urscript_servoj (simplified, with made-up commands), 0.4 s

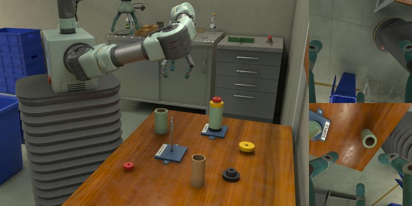R joints 114 49 -92 113 -98 111 74, 412 -197 272, -5 17 -98, -72 68 15, 79, tips 0 -53 147, 39 22 147, -39 22 147. L joints -11 135 25 104 -78 104 -95, 382 355 374, 0 0 -100, 0 -100 0, 142, tips 0 82 147, 71 -41 147, -71 -41 147. Torso joints 366. Base. Camera -135 -1364 635, 34 87 -36, 93 -37 -1
right: servoj([1.9868, 0.8573, -1.6074, 1.9734, -1.7190, 1.9294, 1.2835])
right: rq_move(113)
right: set_thumb([0.000, -0.053, 0.147])
right: set_index([0.039, 0.022, 0.147])
right: set_middle([-0.039, 0.022, 0.147])
left: servoj([-0.2004, 2.3616, 0.4339, 1.8121, -1.3620, 1.8224, -1.6661])
left: rq_move(0)
left: set_thumb([0.000, 0.082, 0.147])
left: set_index([0.071, -0.041, 0.147])
left: set_middle([-0.071, -0.041, 0.147])
set_torso([0.366])
set_base([0.000, 0.000, 0.0000])

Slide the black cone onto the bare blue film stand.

right: servoj([1.9591, 0.9751, -1.8400, 1.7033, -1.7387, 2.0701, 0.0653])
right: rq_move(160)
right: set_thumb([0.000, -0.038, 0.146])
right: set_index([0.024, 0.014, 0.144])
right: set_middle([-0.024, 0.014, 0.144])
left: servoj([-0.2025, 2.3635, 0.4348, 1.8109, -1.3615, 1.8221, -1.6659])
